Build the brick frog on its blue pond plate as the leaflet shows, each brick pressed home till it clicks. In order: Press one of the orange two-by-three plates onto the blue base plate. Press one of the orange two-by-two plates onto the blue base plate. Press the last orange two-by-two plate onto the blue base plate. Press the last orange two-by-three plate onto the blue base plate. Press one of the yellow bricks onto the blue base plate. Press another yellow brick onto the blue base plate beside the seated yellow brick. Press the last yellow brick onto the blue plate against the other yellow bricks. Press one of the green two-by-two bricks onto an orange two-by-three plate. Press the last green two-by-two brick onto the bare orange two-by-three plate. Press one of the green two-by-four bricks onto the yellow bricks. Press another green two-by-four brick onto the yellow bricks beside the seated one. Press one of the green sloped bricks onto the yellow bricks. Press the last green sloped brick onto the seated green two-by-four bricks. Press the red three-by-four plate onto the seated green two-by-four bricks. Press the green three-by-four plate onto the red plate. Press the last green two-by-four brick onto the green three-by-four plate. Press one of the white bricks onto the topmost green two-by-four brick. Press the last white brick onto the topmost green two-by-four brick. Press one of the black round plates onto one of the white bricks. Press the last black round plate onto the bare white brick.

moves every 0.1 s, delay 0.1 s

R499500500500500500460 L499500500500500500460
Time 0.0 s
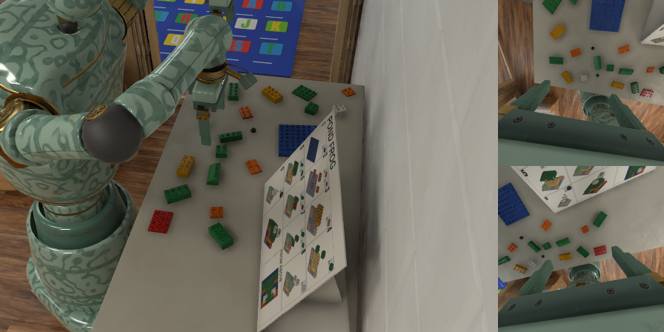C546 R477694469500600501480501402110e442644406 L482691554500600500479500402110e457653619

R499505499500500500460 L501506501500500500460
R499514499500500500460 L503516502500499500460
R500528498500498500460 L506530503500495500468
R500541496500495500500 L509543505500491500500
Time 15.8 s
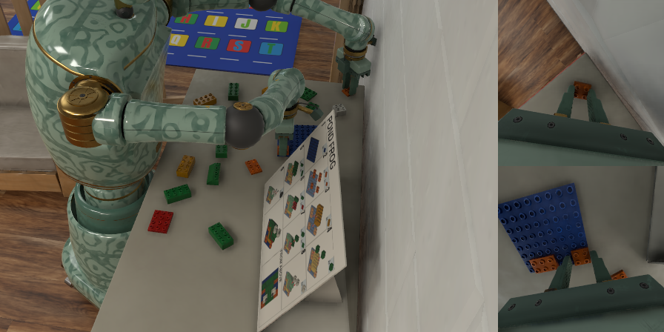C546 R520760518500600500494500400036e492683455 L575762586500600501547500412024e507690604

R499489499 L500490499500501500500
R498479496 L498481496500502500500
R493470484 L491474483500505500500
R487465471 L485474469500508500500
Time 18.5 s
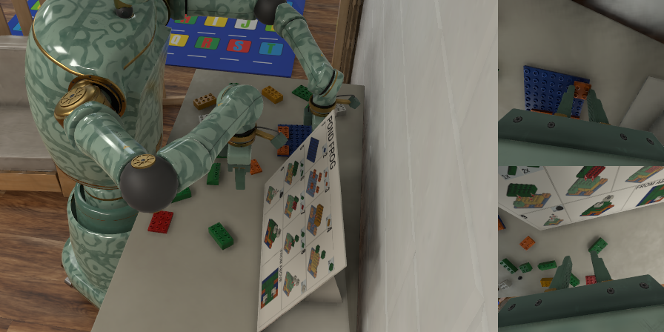C546 R492725457500600500494500400036e456661395 L544758517500600500494500400024e512687580

L502504501500499499500
L501505500
L500505500
L499503502
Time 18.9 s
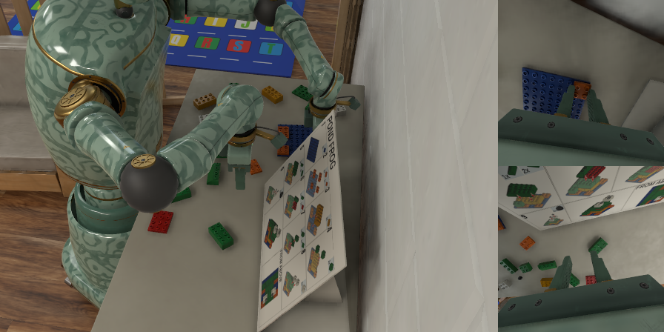C546 R492725457500600500494500400036e456661395 L544760518500600500495500400024e512688579

L499501503
L500500501
L502500498
L502503498
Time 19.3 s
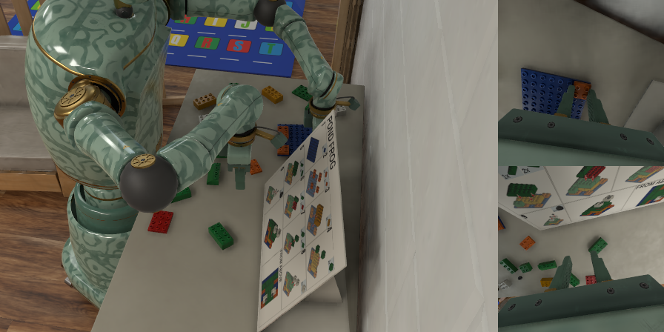C546 R492725457500600500494500400036e456661395 L544760518500600500495500400024e512688580

L500506499
L500509500
L500511500
hold
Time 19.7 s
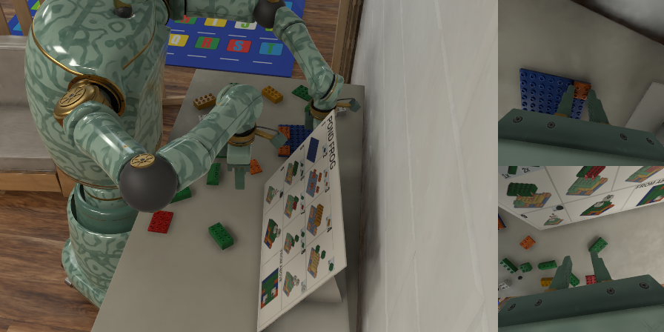C546 R492725457500600500494500400036e456661395 L545761518501600500495500400025e512689579

hold
L500504501
L500500501
R500499500
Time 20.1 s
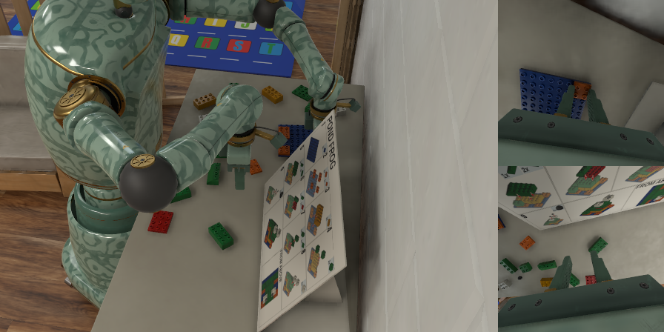C546 R492725457500600500494500400036e456661395 L545761518501600500495500400024e512689579

hold
L499499500
hold
L499499500500500500521
hold
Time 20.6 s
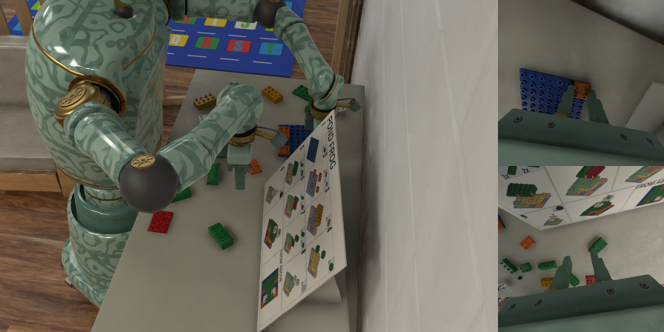C546 R492725457500600500494500400036e455661395 L545761518501600500495500400024e512689579

hold
L500500500
L500498500
L499491500
L496483499500499500500
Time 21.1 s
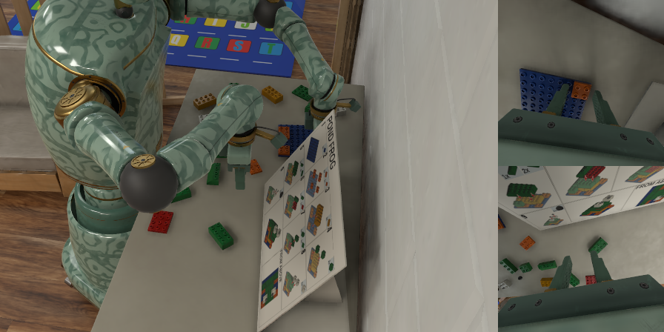C546 R492725457500600500494500400036e455661395 L545760518500600500495500400045e512688579

L483479496500495500500e502481505
L469479492500491500500
L459485488500489501500
L454491486500489501500
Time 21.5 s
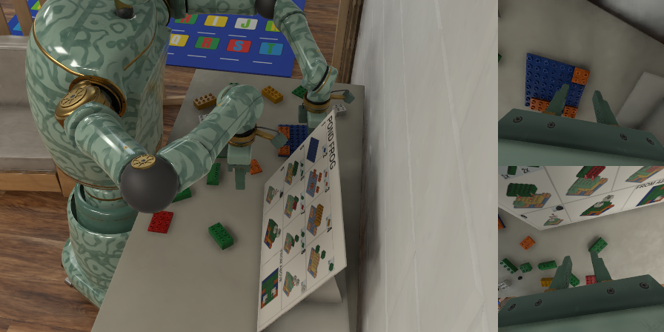C546 R492725457500600500494500400036e456661395 L536752515501600500504500400045e512680581

L452497486500489501500
L451499486500489501500
L450501486500488501500
L452503487500488501500
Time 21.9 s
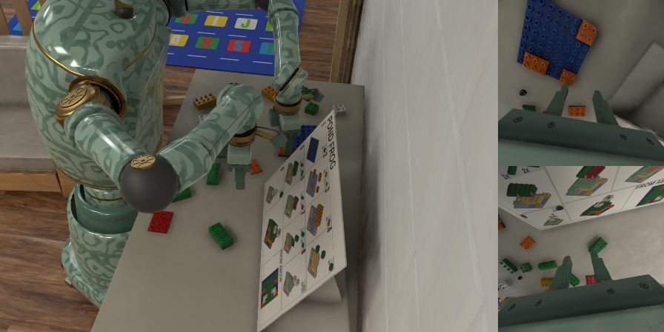C546 R492725457500600500494500400036e456661395 L516751509501600500521500402045e512676577

L458508488500490501500
L466512490500492501500
L480514495500495500500
L492513498499497500500
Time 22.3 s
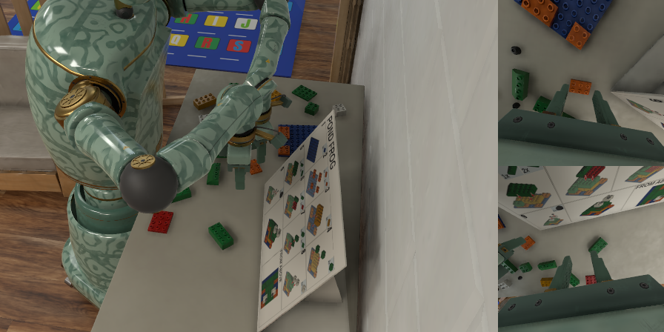C546 R492725457500600500494500400036e456661395 L501754505500600501533501406045e512675571

L498508500
hold
L500500500
hold
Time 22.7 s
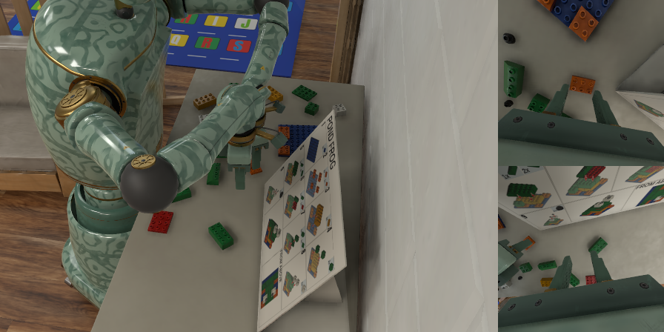C546 R492725457500600500494500400036e456661395 L499757505500600500536500407045e512677571

hold
L502505500501501500500
L503511500
L502512500
L501508500
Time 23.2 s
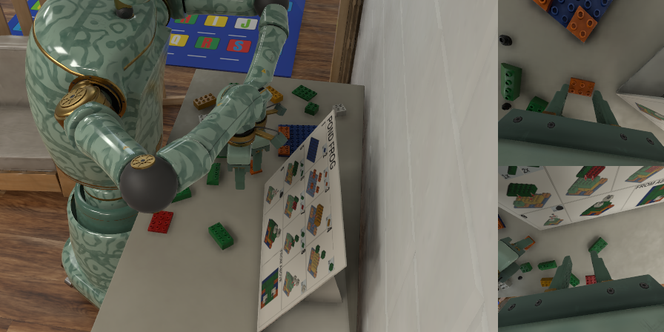C546 R492725456500600500494500400036e456661395 L500761504500600501535501406045e512680570

hold
L499501501
hold
hold
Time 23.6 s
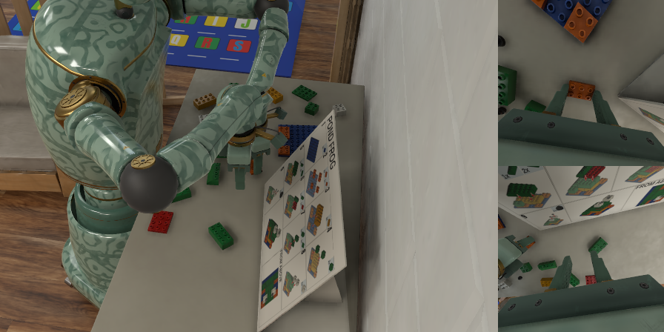C546 R492725457500600500494500400036e456661395 L500762505500600501535501406045e512681570

L500499500500500500460
L500499500500500500460
L500499500500500500460
hold
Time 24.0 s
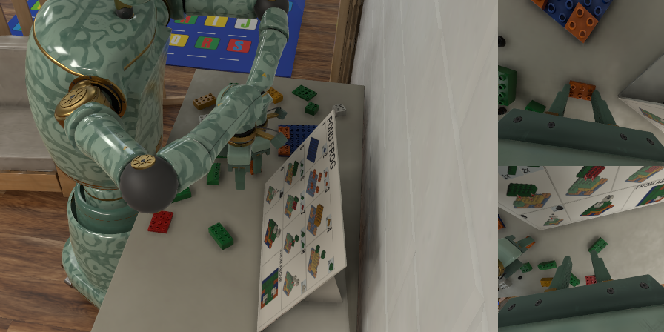C546 R492725457500600500494500400036e456661395 L500762505500600501535501406040e512681570

L500498500
L500490501
L503481503500502500500
L516476512500505500500
L531476521500509500500
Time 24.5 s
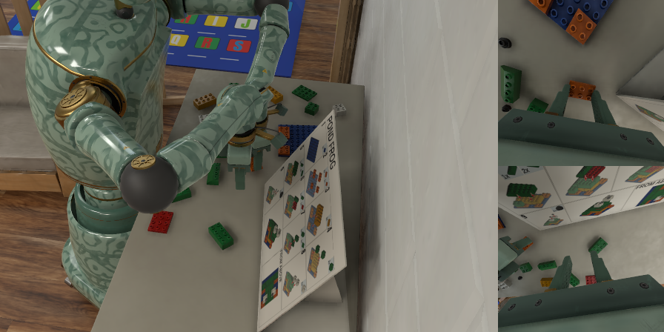C546 R492725456500600500494500400036e456661395 L501757505500600501533500406040e512676573

L541482528500511500500
L544489530500511500500
L545495531500510500500
L545497531500511499500
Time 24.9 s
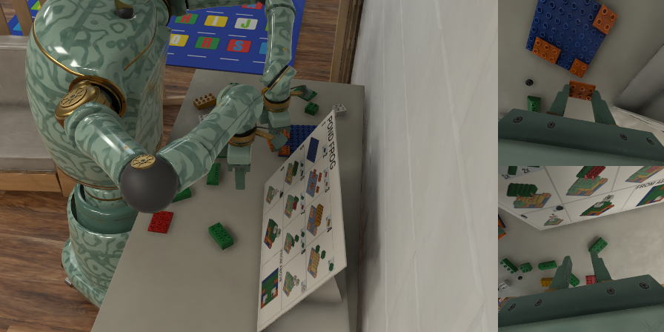C546 R492725457500600500494500400036e456661395 L517751516499600500520500402040e512675584

L545499531500511499500
L545502530500511499500
L541507528500510499500
L535511524500509499500
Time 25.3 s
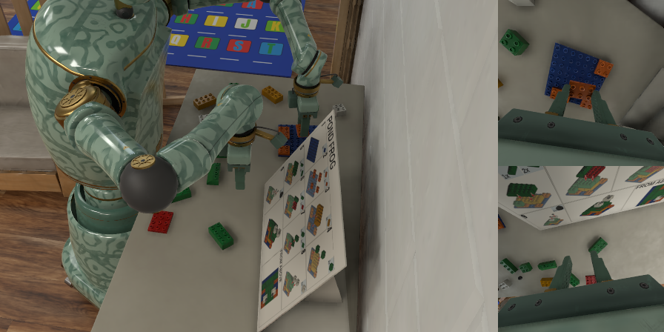C546 R492725457500600500494500400036e455661395 L536750529499600500504500400040e511679594

L521515514500506499500
L508516505
L501510501
hold
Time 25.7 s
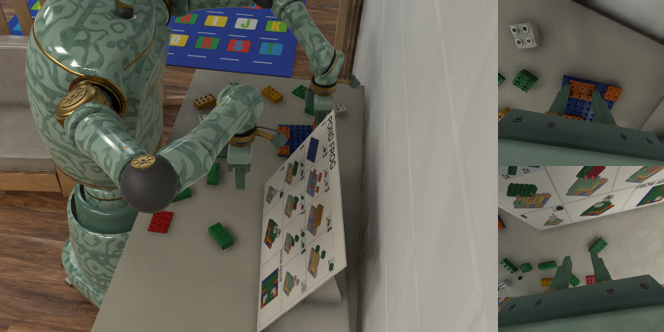C546 R492725457500600500494500400036e456661395 L546757536500600500495500400040e510685595

hold
hold
hold
L498503499501501500500
L497506499501501501500
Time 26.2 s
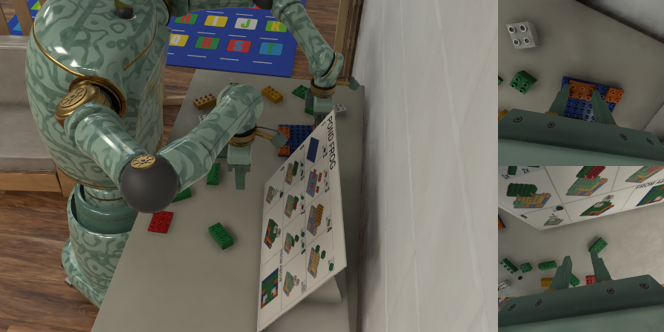C546 R492725457500600500494500400036e456661395 L546757536500600500495500400040e510685596

L497506499
L499505500
L499503502
L499501503
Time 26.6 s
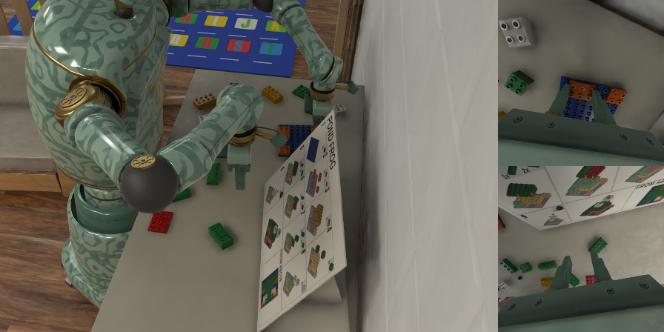C546 R492725457500600500494500400036e456661395 L545760535499600501494501400040e510686595

L500501501
L501502499
L501505499
L501509499
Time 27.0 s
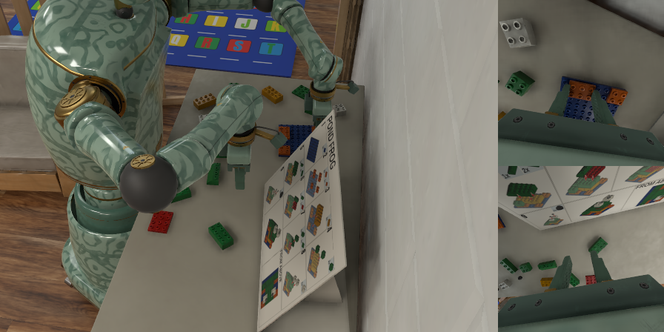C546 R492725457500600500494500400036e456661395 L546760536499600501494501400040e510686595

L500513500
L500516500
L500514500
L499512501
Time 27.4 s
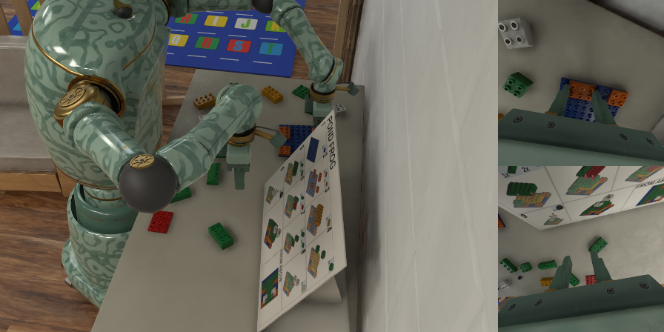C546 R491725457501600500495500400036e456661395 L546761535500600501494501400041e510687594

L499507501
L499501500
L499500500
hold
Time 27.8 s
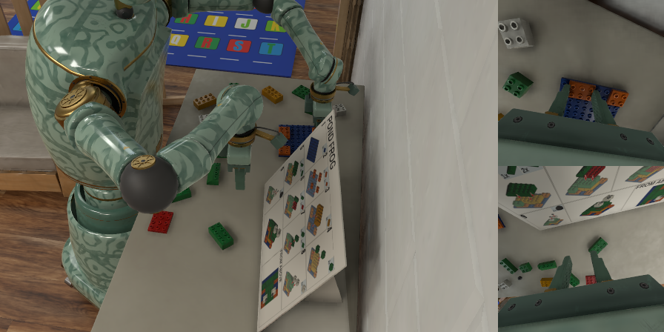C546 R492725457500600500494500400036e456661395 L546761535499600501494501400040e510687594

hold
hold
L500500500500500500511
hold
hold
